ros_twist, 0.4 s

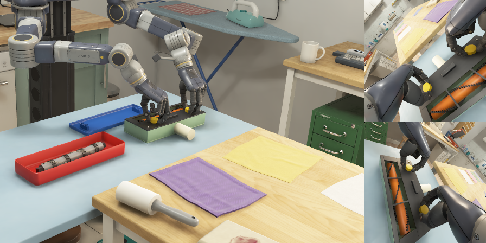R 622 -86 63, 0 0 -100, 73 68 0, 19, tips 14 29 124, 24 62 125, 7 64 126, -10 41 62, -21 39 56. L 622 73 63, 0 1 -100, -99 13 0, 19, tips 16 -30 124, 24 -64 125, 6 -64 125, -10 -40 60, -21 -40 54. Base. Camera 1862 -1255 768, -64 67 -38, 70 71 7

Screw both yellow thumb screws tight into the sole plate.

right_twist: {linear: {x: -0.002, y: 0.002, z: -0.001}, angular: {x: -0.01, y: 0.01, z: -1.48}}
right_gripper: {position: 0.003}
right_thumb: {thumb_x: 0.002, thumb_y: 0.002, thumb_z: -0.001}
right_index: {index_x: 0.000, index_y: 0.000, index_z: 0.000}
right_middle: {middle_x: 0.000, middle_y: 0.000, middle_z: -0.002}
right_ring: {ring_x: 0.000, ring_y: 0.002, ring_z: -0.007}
right_little: {little_x: -0.002, little_y: 0.000, little_z: -0.006}
left_twist: {linear: {x: -0.003, y: 0.002, z: -0.001}, angular: {x: 0.00, y: 0.01, z: -1.50}}
left_gripper: {position: 0.004}
left_thumb: {thumb_x: 0.000, thumb_y: 0.000, thumb_z: 0.000}
left_index: {index_x: 0.000, index_y: 0.000, index_z: 0.000}
left_middle: {middle_x: 0.000, middle_y: 0.000, middle_z: 0.000}
left_ring: {ring_x: 0.000, ring_y: -0.002, ring_z: -0.004}
left_little: {little_x: -0.001, little_y: -0.003, little_z: -0.005}
cmd_vel: {linear: {x: 0.000, y: 0.000}, angular: {z: 0.000}}
